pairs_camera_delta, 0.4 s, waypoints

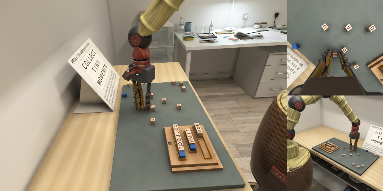R 0 39 742, 5 85 52, 81 28 -52, 28. Camera 472, -5 -85 -53

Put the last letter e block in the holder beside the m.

position x=+0 y=+0 z=+0 grip=-28
